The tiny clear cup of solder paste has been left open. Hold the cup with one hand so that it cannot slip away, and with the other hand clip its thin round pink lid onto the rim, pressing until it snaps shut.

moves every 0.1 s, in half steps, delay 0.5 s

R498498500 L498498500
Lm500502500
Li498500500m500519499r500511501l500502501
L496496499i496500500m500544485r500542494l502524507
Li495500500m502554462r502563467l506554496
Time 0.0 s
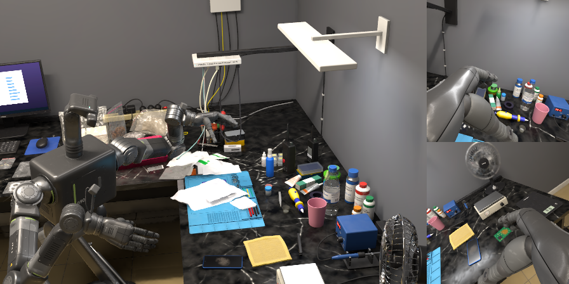C526 R433731568555555563574502433096t515488623i521606624m504606625r487607622l472604602e336764546 L502714709564558451425534443096t515512623i521394624m504394625r487393622l472396602e440756768

Lm502540457r503549448l507560468
Li498500500m502516470l505537455
Lr501503481l501510466
Lm500501494l500500486
L498498500i500501500m500500496r500500495l500499494
L513520496t500494501i500506501m500500497
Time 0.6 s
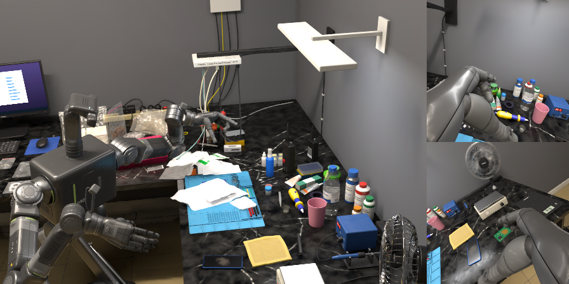C526 R433731568555555563574502433096t515488623i521606624m504606625r487607622l472604602e336764546 L502714709564559451425534443073t515512623i516396624m506453590r489457589l477452596e440756768

L534556489497498504500t500489501i500511501
L551584486497496506500t500488501i500514501
L558592483497496508500t500487500i500514500
L558590483497498506500t500488500i500513500e479518503
L556586483497498506500t500487500i500506500
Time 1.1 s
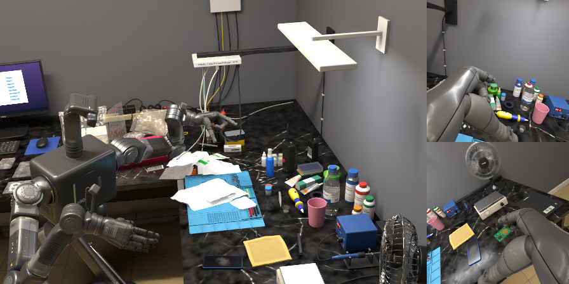C526 R433731568555555563574502433096t515488623i521606624m504606625r487607622l472604602e336764546 L502714709564558451425534443071t515512623i515396624m506456575r490460568l479461561e440756768

L556586483497496508500t500494500i500505500
L560584484496494510500t500496500i500504500
L568578481494494511500t500497500e528478492
L575570478491492515500t500496500i500505500m500500499l500500499e544458491
L570556479491492519500t501485498i501516498m500500497r500500498l501500498
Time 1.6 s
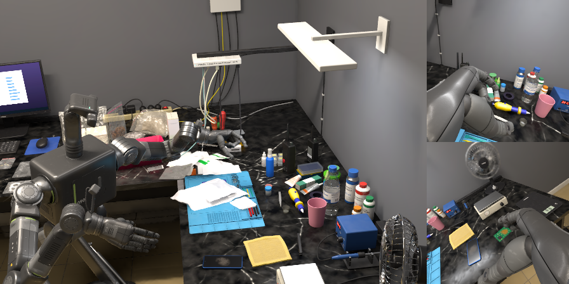C526 R433731568555555563574502433096t515488623i521606624m504606625r487607622l472604602e336764546 L518739704562561451425528440038t515490624i515418625m506456575r490460566l479461560e434763768

L562540482493492519500t500498500i500503500m500501500r500499500l501500500
L556528483493492517500t499503500i499494500m500500501l500500501
L553528487493490515500t499507501r500500501e547460471
L551538486494490513500e536524455
L550550478494494511500e530564440
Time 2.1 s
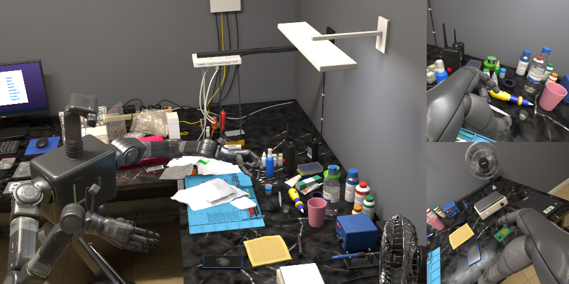C526 R433731568555555563574502433096t515488623i521606624m504606625r487607622l472604602e336764546 L536760699557566450426515435025t515481624i516427625m506456573r490460566l479461559e443756766

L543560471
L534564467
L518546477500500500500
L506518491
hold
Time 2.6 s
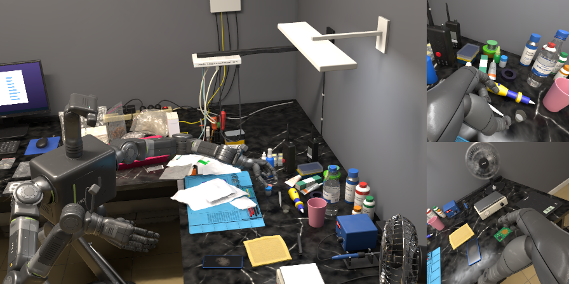C526 R433731568555555563574502433096t515488623i521606624m504606625r487607622l472604602e336764546 L550771695551570450429501429031t515485625i515421625m506456574r490460566l478461560e453754756

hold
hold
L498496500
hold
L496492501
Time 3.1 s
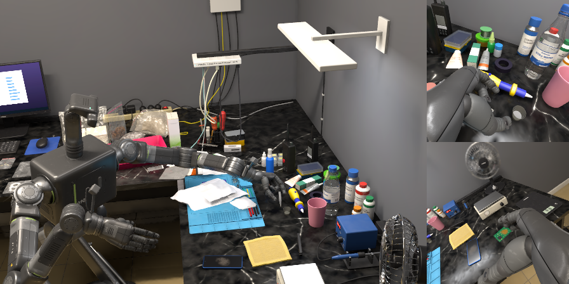C526 R433731568555555563574502433096t515488623i521606624m504606625r487607622l472604602e336764546 L555781690550571450429500429031t515485625i515421625m506456574r490460566l478461560e455762749

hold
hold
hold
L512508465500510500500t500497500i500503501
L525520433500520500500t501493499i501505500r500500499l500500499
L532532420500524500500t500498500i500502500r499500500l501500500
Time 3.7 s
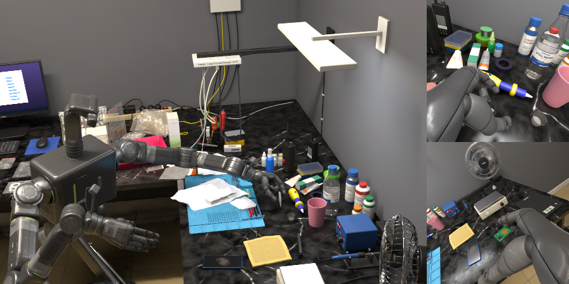C526 R433731568555555563574502433096t515488623i521606624m504606625r487607622l472604602e336764546 L555781690550571450429500429031t515485625i515421625m506456574r490460566l478461560e455762749

L530534428500520500500
L526532443500512500500
L521528459
L514524474500502498500r501500500
L509518483e506504479
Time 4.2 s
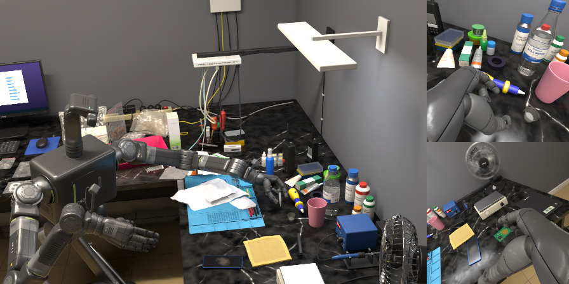C526 R433731568555555563574502433096t515488623i521606624m504606625r487607622l472604602e336764546 L558783683547571447425500434027t515482624i515424625m506456574r490460566l478461560e457765744

L504510490
hold
hold
hold
Lt500495500i500505500
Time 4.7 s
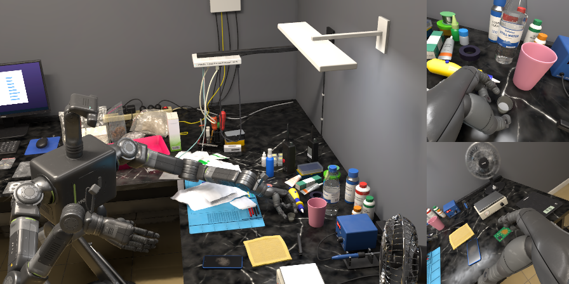C526 R433731568555555563574502433096t515488623i521606624m504606625r487607622l472604602e336764546 L564792670541571442418500442027t515482625i515424625m506456574r490460566l479461560e461770730

Li500510500
Lt500495500i500505500
Lt500495500i500505500
Lt500495500i500503500
Lt500496499i500505499
Lt501485496i502515496m500500498r500500498l500500498
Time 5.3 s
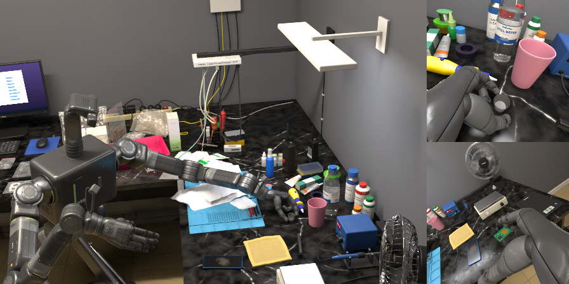C526 R433731568555555563574502433096t515488623i521606624m504606625r487607622l472604602e336764546 L565794668541571442418500442023t515480625i515426625m506456574r491460566l479461560e462770729

Lt501483495i502517495m500500497r500500497l500500497
Lt501483495i502517495m500500497l501500497
Lm500500497r500500497l501500497
Lt502485496i503515496m500500497r500500497
Lt501487497i502513497m500500497l500500498
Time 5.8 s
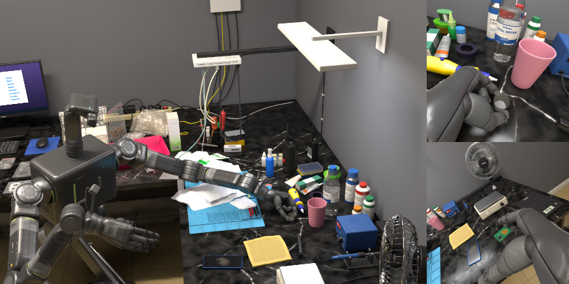C526 R433731568555555563574502433096t515488623i521606624m504606625r487607622l472604602e336764546 L565794668541571442418500442012t515472624i515435625m506456574r491460566l479461559e462770729

Lt501490497i501511497m500500497r499500497l500500498
Lt501492498i501508498m500500497l500500498
L498492500t501495499i501506498m500500497r500499497l500499498
L498486500t501496499i501504499
L498480502t500497499i500503499r500498500l500499500
L498476502t500496499i500504499m500500501
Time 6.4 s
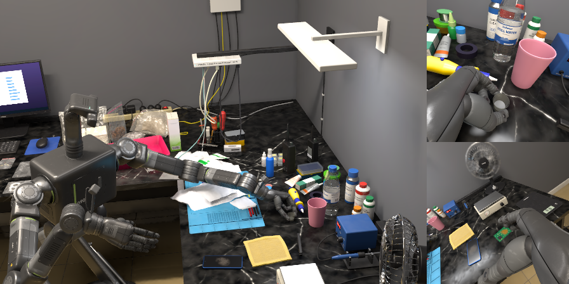C526 R433731568555555563574502433096t515488623i521606624m504606625r487607622l472604602e336764546 L565794668541571442418500442011t515472624i516435625m506456569r491460561l479461555e462770729

L496478499t501493499i501506499
Lt501490498i501510498m500499500r499499499l500499499
Lt501489498i501511497m500499498r499499498
Lt501490498
Lt500493499i501508498l500499499
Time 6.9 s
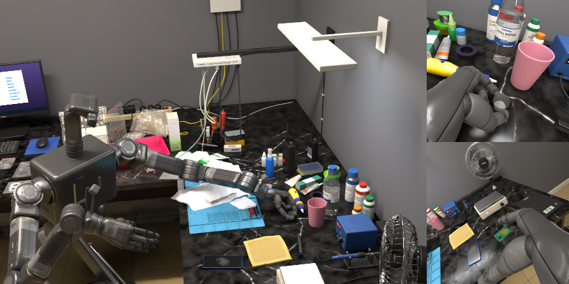C526 R433731568555555563574502433096t515488623i521606624m504606625r487607622l472604602e336764546 L565792668541571442418500442012t515473624i515435625m506456565r490459558l479460552e462769729

L486496488498508500500t500496499i501504499m500500501l501500500
L461496467498522500500t500497499i500503499m500500502r500500501l501501502
L441496452500534500500i500502500m500501504r500501503l501501503
L434496444500538500500t500498500m500501504r500501504l500501503
L434496446500538500500t501495499i501505499e494490525
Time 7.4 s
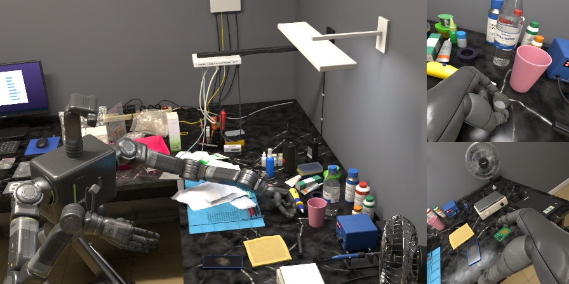C526 R433731568555555563574502433096t515488623i521606624m504606625r487607622l472604602e336764546 L565790668541571442418500442012t515472624i515436625m506455564r490458557l478459552e462769730

L431498450500538500500t500496500r500500501e495486528
L427498462500538500500
L424498471500538500500t500497500i500503500m500500501l501500501
L421496477500538500500t500497499m500500502r500501501
L418496480500538500500t500498499i500502499r500501502l501500501
